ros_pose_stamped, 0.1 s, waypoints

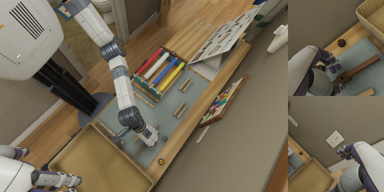R 445 -231 520, 0 0 -100, 100 0 0, 96, tips 15 -12 123, 21 106 124, 4 106 125, -13 107 122, -28 104 102. L 573 -75 51, 0 1 -100, -97 23 0, 26, tips 15 -26 124, 24 -67 125, 6 -68 125, -10 -40 66, -21 -39 59. Base. Camera 593 -128 802, -18 32 -93, 90 44 -2
right_pose: {position: {x: 0.4448, y: -0.2307, z: 0.5198}, orientation: {x: -0.707, y: -0.707, z: 0.000, w: 0.000}}
right_gripper: {position: 0.0960}
right_thumb: {thumb_x: 0.0150, thumb_y: -0.0120, thumb_z: 0.1231}
right_index: {index_x: 0.0211, index_y: 0.1056, index_z: 0.1242}
right_middle: {middle_x: 0.0040, middle_y: 0.1063, middle_z: 0.1253}
right_ring: {ring_x: -0.0125, ring_y: 0.1067, ring_z: 0.1216}
right_little: {little_x: -0.0281, little_y: 0.1044, little_z: 0.1022}
left_pose: {position: {x: 0.5730, y: -0.0750, z: 0.0508}, orientation: {x: -0.622, y: 0.783, z: 0.002, w: 0.002}}
left_gripper: {position: 0.0263}
left_thumb: {thumb_x: 0.0151, thumb_y: -0.0264, thumb_z: 0.1241}
left_index: {index_x: 0.0239, index_y: -0.0675, index_z: 0.1250}
left_middle: {middle_x: 0.0064, middle_y: -0.0679, middle_z: 0.1252}
left_ring: {ring_x: -0.0102, ring_y: -0.0400, ring_z: 0.0659}
left_little: {little_x: -0.0215, little_y: -0.0389, little_z: 0.0593}
base: {forward: 0.0000, left: 0.0000, turn_left: 0.000}

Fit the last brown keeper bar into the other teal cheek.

right_pose: {position: {x: 0.4452, y: -0.2298, z: 0.5192}, orientation: {x: -0.707, y: -0.707, z: 0.000, w: 0.000}}
right_thumb: {thumb_x: 0.0149, thumb_y: -0.0120, thumb_z: 0.1231}
left_pose: {position: {x: 0.5723, y: -0.0746, z: 0.0336}, orientation: {x: -0.625, y: 0.781, z: 0.002, w: 0.002}}
left_gripper: {position: 0.0256}
left_thumb: {thumb_x: 0.0144, thumb_y: -0.0265, thumb_z: 0.1241}
left_index: {index_x: 0.0238, index_y: -0.0670, index_z: 0.1250}
left_middle: {middle_x: 0.0064, middle_y: -0.0673, middle_z: 0.1252}
left_ring: {ring_x: -0.0103, ring_y: -0.0399, ring_z: 0.0658}
left_little: {little_x: -0.0210, little_y: -0.0390, little_z: 0.0591}
base: {forward: -0.0002, left: -0.0005, turn_left: -0.001}
